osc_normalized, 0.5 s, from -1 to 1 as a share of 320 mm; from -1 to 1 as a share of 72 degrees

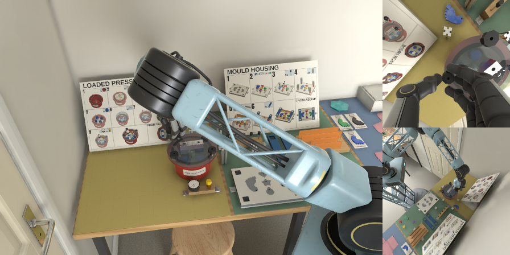R 752 -238 149, 0 0 -100, -99 17 0, 28, tips 0 -22 176, 30 9 175, 0 30 180, -30 8 175. Camera 137 536 974, 43 -64 -64, -85 -53 -4

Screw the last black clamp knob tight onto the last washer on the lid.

[-0.002, 0.006, 0.032, 0.004, 0.002, 0.618, 0.42, 0.000, -0.033, 0.000, 0.000, 0.062, 0.008, 0.000, 0.016, -0.005, 0.000, 0.064, 0.008]
